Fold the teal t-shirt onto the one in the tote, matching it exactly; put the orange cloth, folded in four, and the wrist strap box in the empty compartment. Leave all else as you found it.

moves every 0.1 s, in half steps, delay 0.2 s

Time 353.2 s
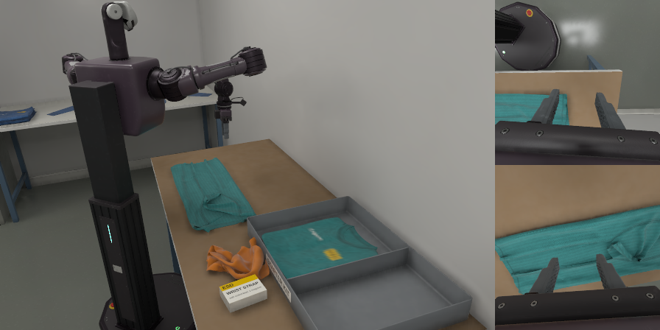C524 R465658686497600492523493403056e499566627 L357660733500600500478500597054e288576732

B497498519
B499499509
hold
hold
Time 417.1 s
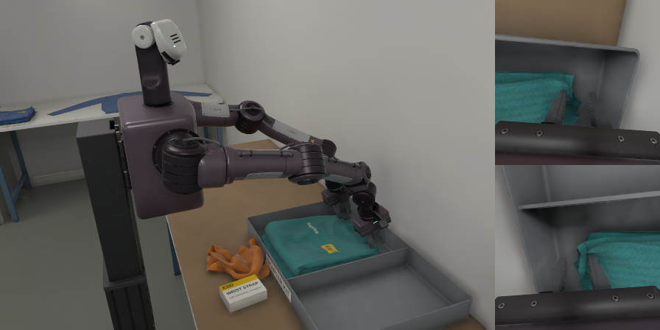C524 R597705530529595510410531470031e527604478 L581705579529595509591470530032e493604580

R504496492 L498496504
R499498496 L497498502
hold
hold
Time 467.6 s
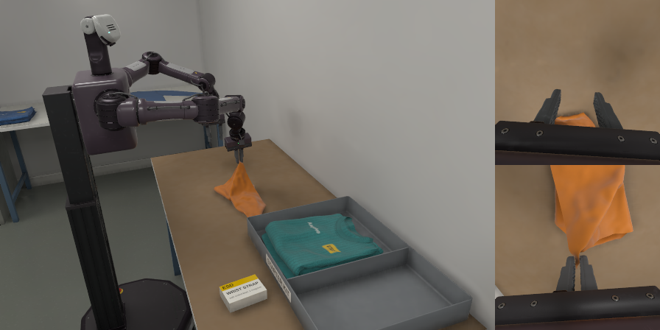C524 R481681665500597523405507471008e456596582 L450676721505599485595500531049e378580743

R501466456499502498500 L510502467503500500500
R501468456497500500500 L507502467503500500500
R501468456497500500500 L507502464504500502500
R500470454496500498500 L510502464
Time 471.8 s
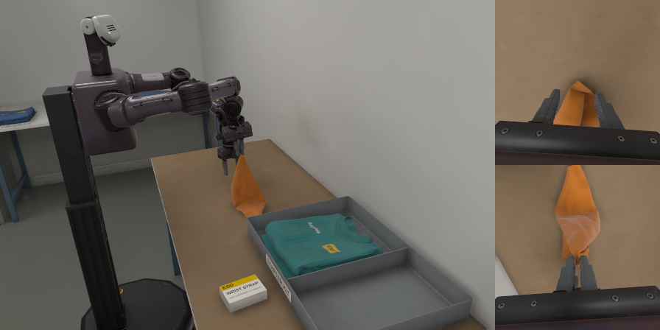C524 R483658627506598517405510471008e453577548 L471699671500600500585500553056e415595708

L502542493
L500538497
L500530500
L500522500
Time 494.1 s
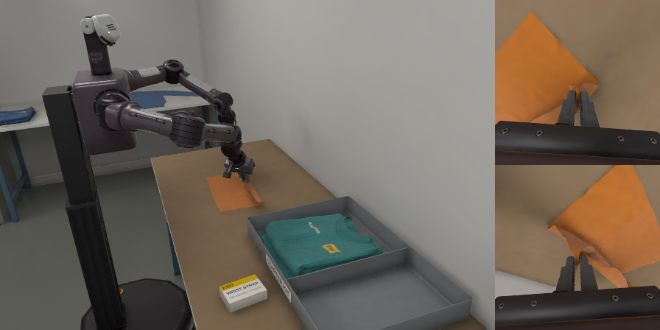C524 R487687626521587544408502540008e448597531 L472693699509600503554492584008e406588722

R461518489501502502500 L471514492498498501500
R464518490500504500500 L471514492500498503500
R468518492 L475512494
R474516492501502502500 L478510494e500500500
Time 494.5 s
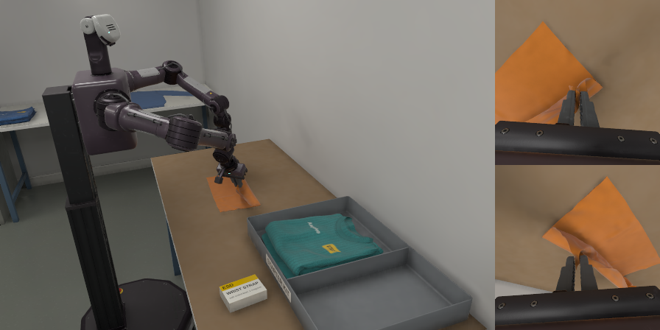C524 R479691624521587544409501542008e445598528 L466696697508600503553493585008e404589725

R479512493 L485508497500498500500
R485508497 L489504496
R492502499 L492502499
hold
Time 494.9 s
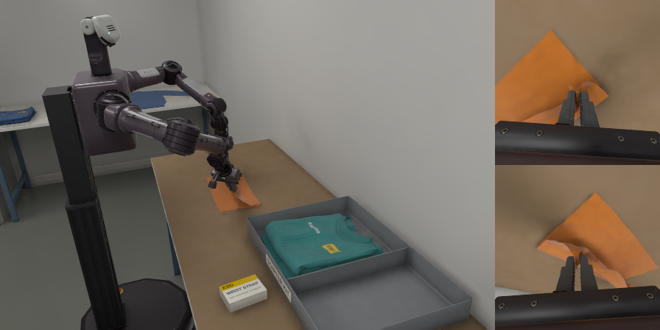C524 R474695622521587544410500543008e444600526 L463699696507600503552494585008e403589726

hold
hold
R496502498 L494502499
R490508497500502500500 L492504499
R485512494 L488508497498498501500
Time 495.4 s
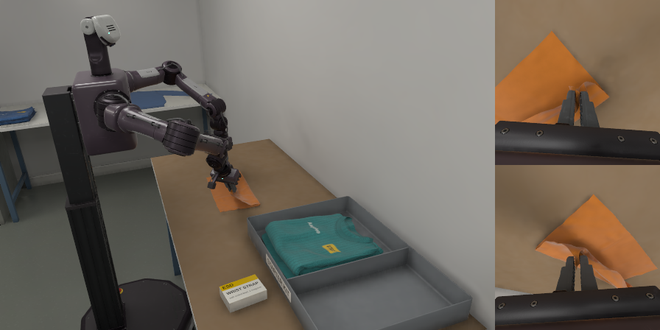C524 R474695622521587544410500543008e443601525 L462699696507600503552494585008e403589726

R482516494500502500500 L485512497
R479522493500504500500 L482516499
R477526493500504503500 L482520499
R478526492 L480522498500498500500
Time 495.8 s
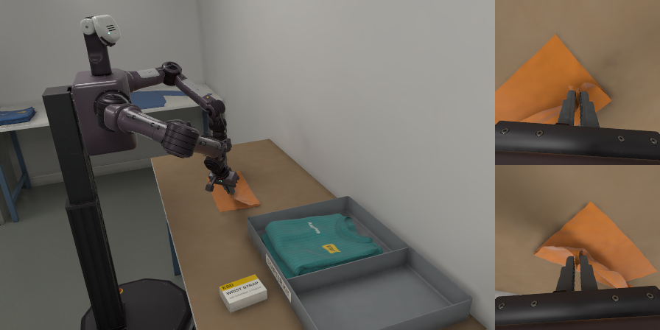C524 R472698621522587544410500544008e443602525 L460701695506600502552495586008e402591726

R481528492501502502500e501508504 L482522496
R482528494501504502500 L483522498499498498500
R482528494500504500500 L484522499
R485528494500502500500 L486522498500498500500
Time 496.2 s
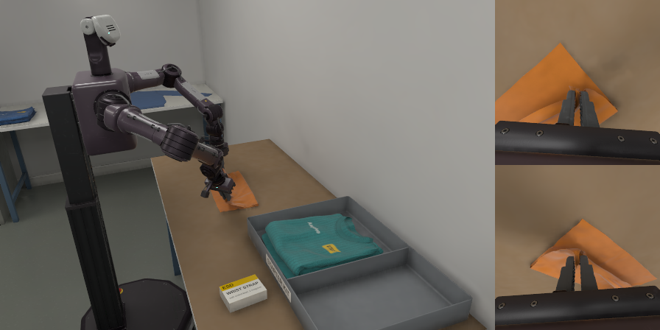C524 R467704620521587544411498546008e442604524 L456706695506600502551495586008e401593727

R488522494500502500500 L489518499
R491518495500502500500 L492514499
R493512498500502500500 L494510499
R494506499 L496504501
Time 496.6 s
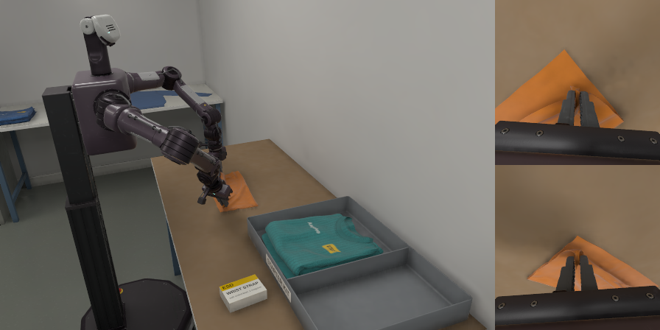C524 R464710619522587544413497548008e442607525 L454711694507600502550495587008e401596728

hold
hold
hold
R498498497498500501520 L496498501500500500520
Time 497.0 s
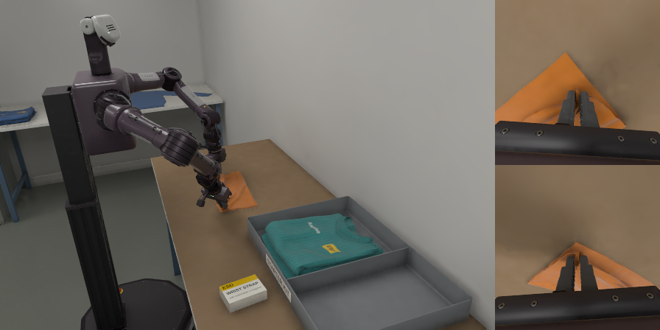C524 R464712618522587544413497549008e442608525 L453713694506600502550495587008e401597728

R495496494500500500526 L493496501500500500526
R494494492500500500500 L491494502
R491494489500500500530 L490494503500498500528
R493492491500500500500 L488494501
R492492493500500500515 L490492500
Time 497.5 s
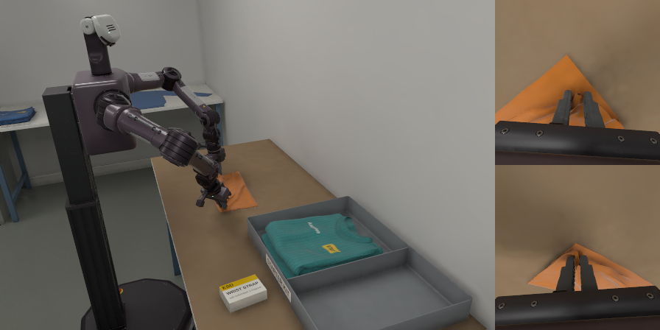C524 R463712617522587544413497549011e441608524 L452712694506600502550495587025e400597728

R494490495 L491490502
R495490494 L491492502
L494494499
hold
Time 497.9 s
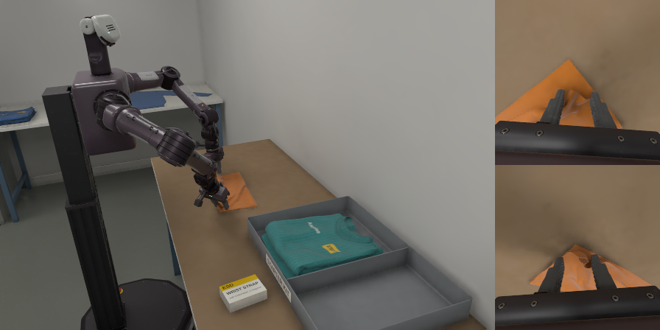C524 R462710615522587544413497549040e439607522 L451711695506600502549495587039e399596730

hold
L498500501
hold
hold
R497486500 L494486499500500500503
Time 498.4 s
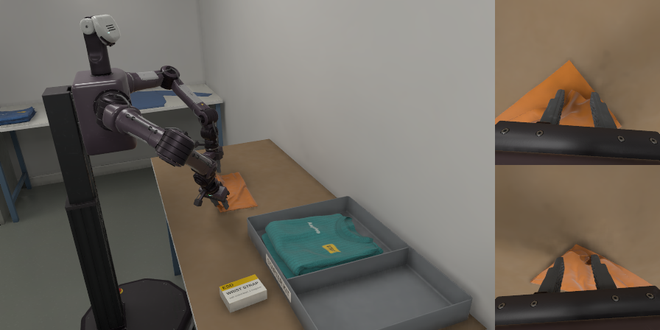C524 R462710615522587544413497549040e439606521 L450710695506600502549495587039e398596730

R497472500500500500503 L490472497500500500505e500480503
R497458500e498482494 L489458496
R499450498500500500505e499472496 L488448497500502500507
R500448500497496500500 L490446497500504500500
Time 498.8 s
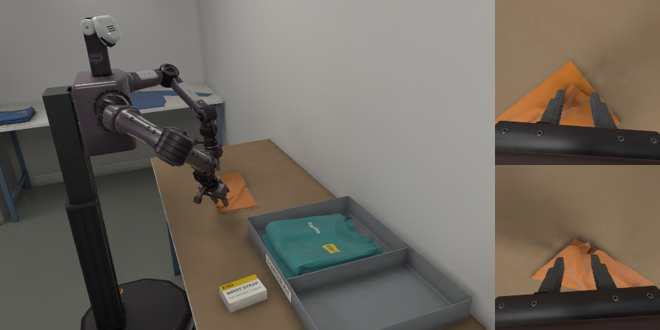C524 R462706615522587544413497549040e438606520 L449706695506600502549495587039e398593731

R497452500493490501506 L492452499500508500500
R497454502490484500500 L497456500501512502500
R500460503487480500500 L497460500500516503500
R500464503486478501500 L499462498500518503500
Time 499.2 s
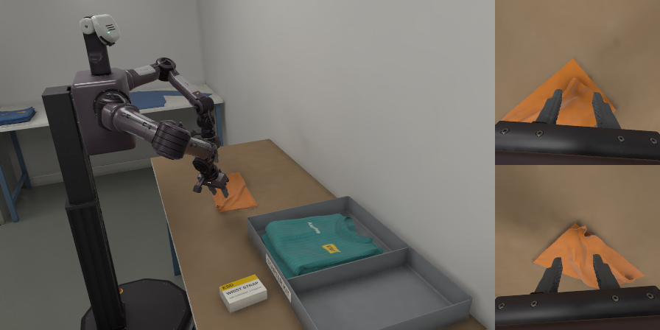C524 R462695615520588542411498545046e438600518 L448695694506600502553495585046e395586733

R502466503484478502500 L500464497501518502500
R504466502484478499500 L499466496501518502500
R504466505484478499500 L499468496498516501500
R505470506486478501500 L499470496500516503500
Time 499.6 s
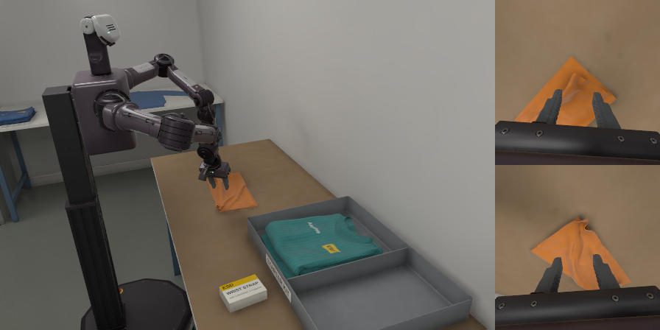C524 R462687615512593535404502529046e441595522 L448687693505600501564496577046e394582733

R509472508486478501503 L502470496501518502503
R510474510486478501500 L504472495501518502500
R510474510486476501500 L504474495500518503500
R511476511484478499500e525472552 L505478494498518501500
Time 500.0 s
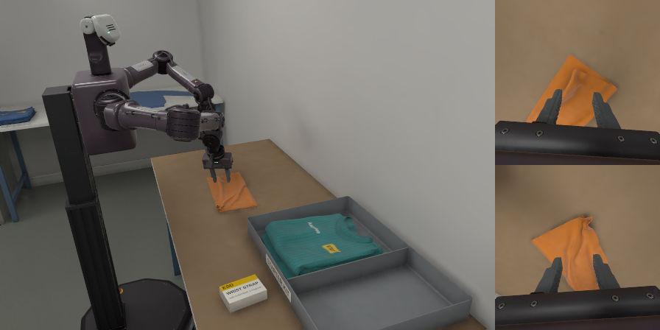C524 R464680617507596526401504512046e446591528 L449680693504600501574497567046e394578733

R513478513484478499500 L506478495500516500500
R514482512486478501500 L506480495501516502500
R515484513486478501500 L508484494501518502500
R518486514487478500500 L512488493500518503500e516484482
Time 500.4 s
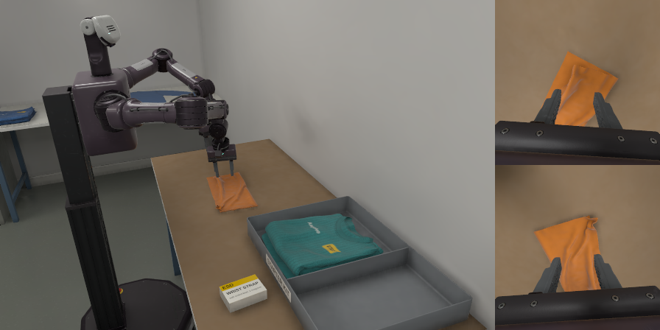C524 R467676619503599516400504494049e451585538 L450676691503600500582498557049e394575732

R518490514487478500500 L512490493500516503500e518486481
R515494513487480500500e511478557 L511492494501516502500e515496486
R513494513489484499500e507472555 L509494495500514500500e511500489
R510494510492488499500e505480542 L508496497500510500500
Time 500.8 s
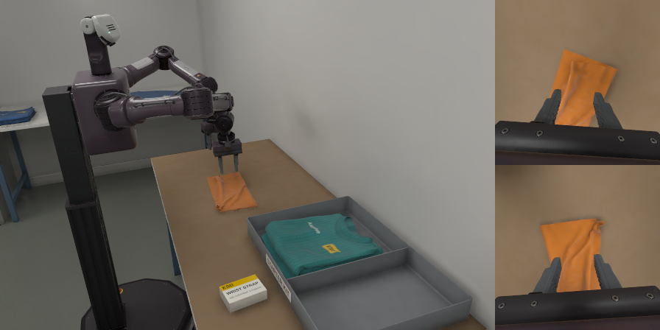C524 R472673623500600506403501477049e454581549 L453673690501600500589499545049e397572729

R506498505494492499500 L503498498500506500500
R503500500497496500500 L500498497
hold
hold
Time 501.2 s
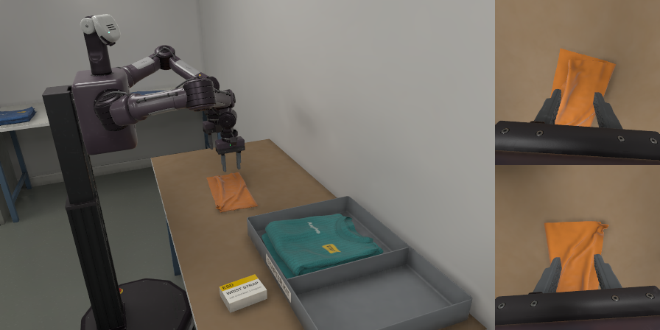C524 R474673625500600500405500469049e455577557 L455673690500600500592500539049e398572727

hold
hold
hold
L499500498
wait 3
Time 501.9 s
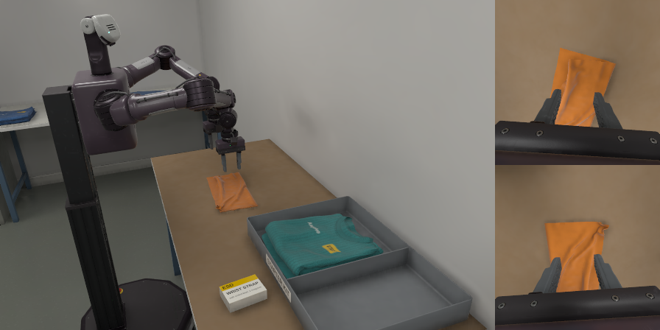C524 R474673625500600500405500469049e456577558 L455673689500600500592500539049e398572727

L501506502
L505516504500502500500
L508528507500504500500
L511538507500504500496
L512546509500504500500
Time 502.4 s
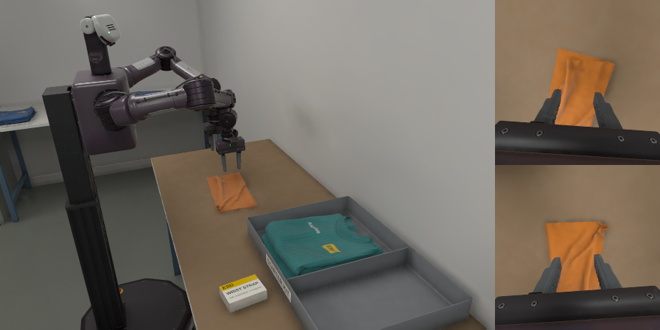C524 R474673625500600500405500469049e456577558 L456676690500600500592500538049e399573726

L513554510500506500494
L515556509500506500500
L512556509502506499500
L509556508502506499497
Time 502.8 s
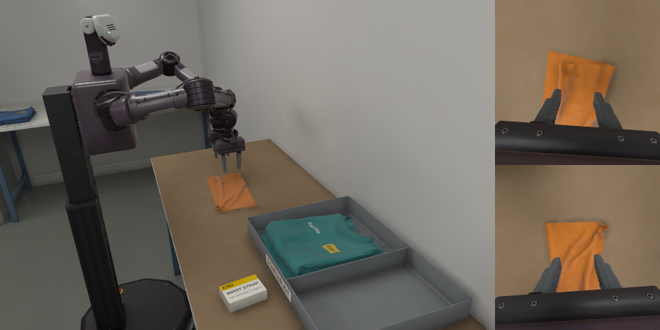C524 R474673625500600500405500469049e456577558 L460687692499600500594501535047e403579724

L508558507499504498495
L506558505e516536482
L505556504e516540482
L504550502e513544485
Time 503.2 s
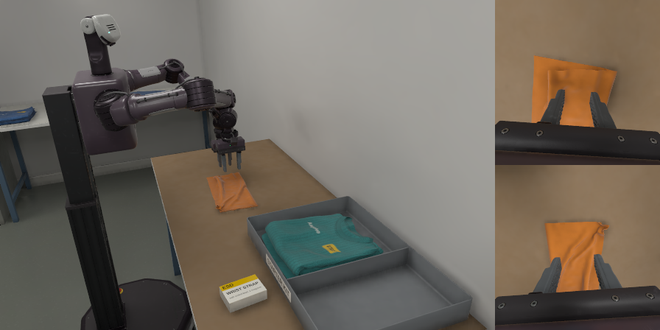C524 R474673625500600500405500469049e456577558 L462700694500600500595500531038e406587722

L501542502
L501530502
L498522501
hold
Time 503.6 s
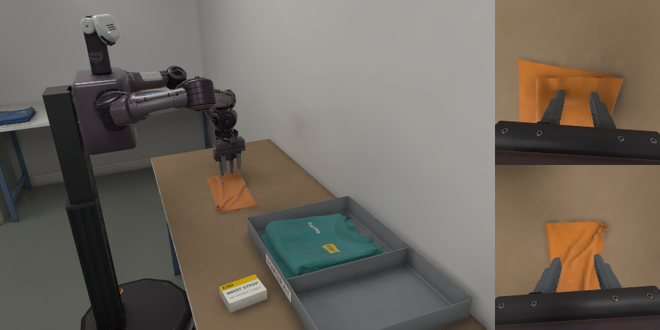C524 R474673625500600500405500469049e456577558 L463711694500600500595500531038e408595719

L497502500
L499498498500500500497
hold
L497498500
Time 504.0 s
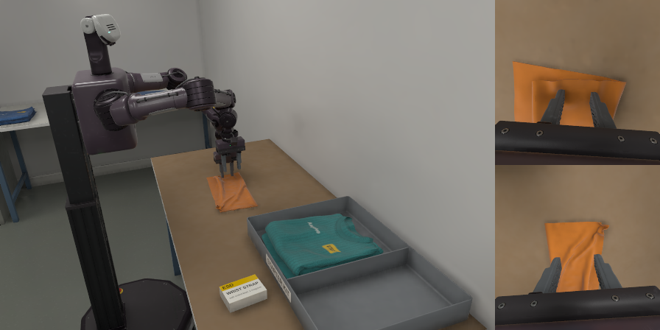C524 R474673625500600500405500469049e456577558 L463713695500600500595500531038e409597718

hold
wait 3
L497500500
L497502500
L497502500
